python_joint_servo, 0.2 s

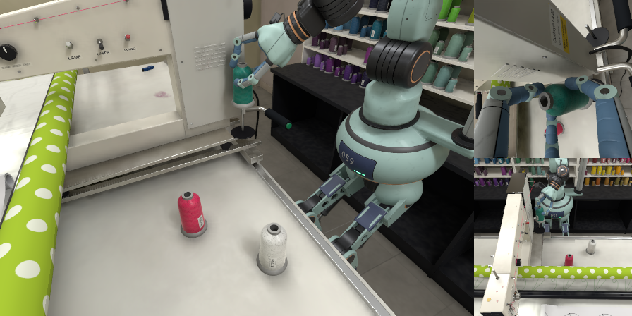R joints -7 -15 136 -77 43 -66, 387 -119 1007, 52 -59 -62, -40 47 -79, 42, tips 0 -24 143, 29 13 145, -29 13 145. Torso joints 143. Camera 682 444 1216, -36 -72 -59, -88 46 -4
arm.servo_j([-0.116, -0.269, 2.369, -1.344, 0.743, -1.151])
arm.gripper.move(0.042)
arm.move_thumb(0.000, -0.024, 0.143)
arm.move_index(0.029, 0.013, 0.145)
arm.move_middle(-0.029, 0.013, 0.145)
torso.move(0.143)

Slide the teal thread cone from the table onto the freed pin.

arm.servo_j([-0.085, -0.260, 2.377, -1.358, 0.721, -1.135])
arm.gripper.move(0.027)
arm.move_thumb(0.000, -0.021, 0.142)
arm.move_index(0.010, 0.008, 0.138)
arm.move_middle(-0.010, 0.009, 0.139)
